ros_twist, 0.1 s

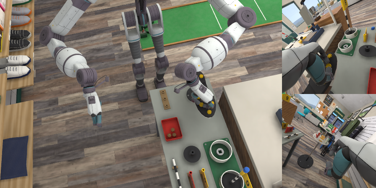R 664 -415 991, 36 -7 -93, 93 -7 37, 13, tips 24 35 134, 26 82 136, 9 54 93. L 701 141 942, 3 3 -100, -69 -72 -4, 8, tips 25 -37 133, 27 -75 136, 9 -56 80. Base. Camera 1260 -233 2255, -48 5 -88, 25 97 -8

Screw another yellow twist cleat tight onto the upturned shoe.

right_twist: {linear: {x: 0.000, y: 0.000, z: 0.000}, angular: {x: 0.00, y: 0.00, z: 0.00}}
right_gripper: {position: 0.013}
right_thumb: {thumb_x: 0.000, thumb_y: 0.000, thumb_z: 0.000}
right_index: {index_x: 0.000, index_y: 0.000, index_z: 0.000}
right_middle: {middle_x: 0.000, middle_y: 0.000, middle_z: 0.000}
left_twist: {linear: {x: 0.002, y: 0.001, z: -0.022}, angular: {x: 0.00, y: 0.00, z: 0.00}}
left_gripper: {position: 0.000}
left_thumb: {thumb_x: 0.000, thumb_y: 0.000, thumb_z: 0.000}
left_index: {index_x: 0.000, index_y: 0.000, index_z: 0.000}
left_middle: {middle_x: 0.000, middle_y: 0.000, middle_z: 0.000}
cmd_vel: {linear: {x: 0.000, y: 0.000}, angular: {z: 0.00}}
